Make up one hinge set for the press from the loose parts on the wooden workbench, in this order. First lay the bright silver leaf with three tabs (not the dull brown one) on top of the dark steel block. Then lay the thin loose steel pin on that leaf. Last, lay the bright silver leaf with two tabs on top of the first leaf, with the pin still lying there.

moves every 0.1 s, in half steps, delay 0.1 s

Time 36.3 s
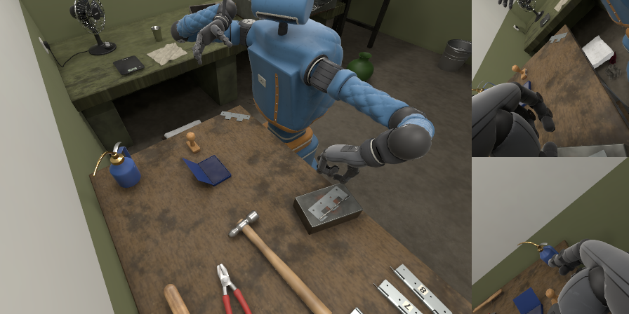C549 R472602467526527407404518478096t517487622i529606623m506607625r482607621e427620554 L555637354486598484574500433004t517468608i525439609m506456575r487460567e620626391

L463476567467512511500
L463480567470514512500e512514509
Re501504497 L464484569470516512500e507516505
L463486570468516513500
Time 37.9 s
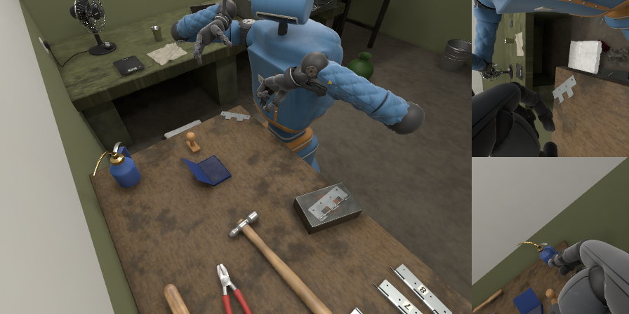C549 R472602467526527407404517478096t517487622i529606623m506607625r482607621e427620554 L512632421441574469527482405004t517468608i525439609m506456575r487460567e610616387

L454516563517520473500
L457518559514518472500
L459522558513516470500
L459526558510514468500
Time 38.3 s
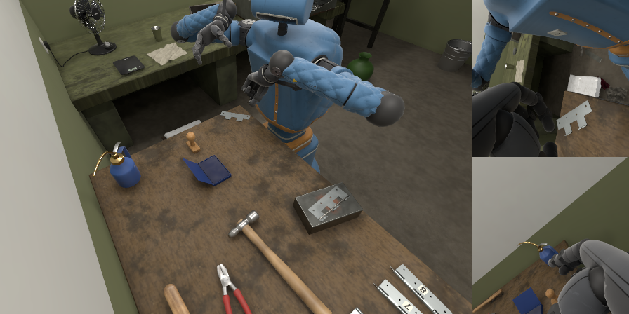C549 R472602467526527407404518478096t517487622i529606623m506607625r482607621e427620554 L502636436455589488509491401004t517468608i525439609m506456575r487460567e588605384

L460532556507514467500e390474511
L461540555505514468500
L466550550504514469500
L470560541504514469500
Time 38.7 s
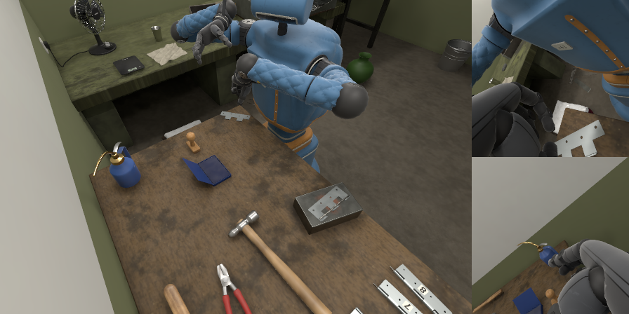C549 R472602467526527407404518478096t517487622i529606623m506607625r482607621e427620554 L494644448479598497496496400004t517468608i525439609m506456575r487460567e564599386

L479560529502510474500e420520520
L491550516499506482500
L498532508500504491500
hold
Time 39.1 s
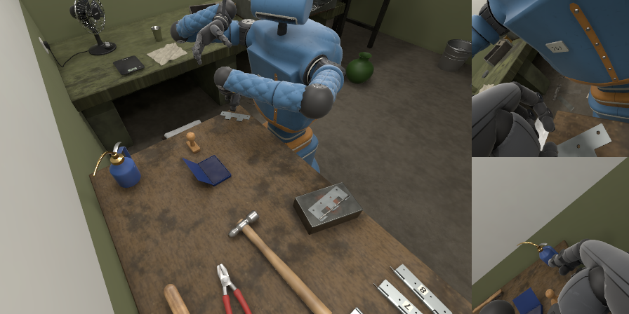C549 R472602468526527407404518478096t517487622i529606623m506607625r482607621e427620554 L489657455499600499488499401004t517468608i525439609m506456575r487460567e546603390

hold
hold
L501498502
hold
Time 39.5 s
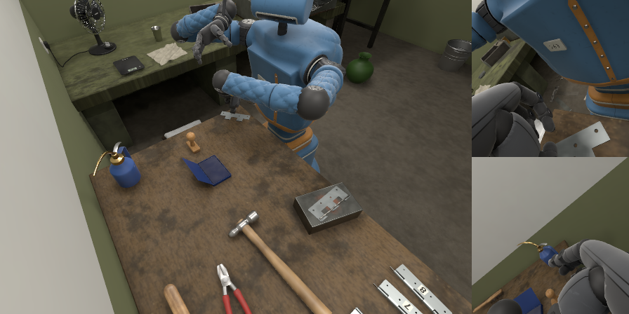C549 R472602468526527407404518478096t517487622i529606623m506607625r482607621e428620554 L489659456500600500487500401004t517468608i525439609m506456575r487460567e545604391

hold
L504500498
hold
hold
hold
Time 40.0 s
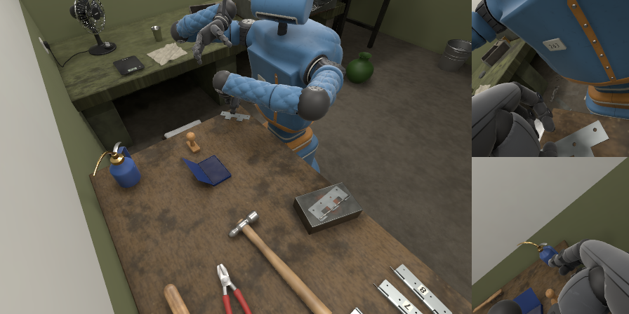C549 R472602467526527407404518478096t517487622i529606623m506607625r482607621e427620554 L489660455500600500487500401004t517468608i525439609m506456575r487460567e545605390

L498510501t500503500i500497500
L498522501t501509500i501492500
L498524501502498499500t500510501i501491500
L500518500
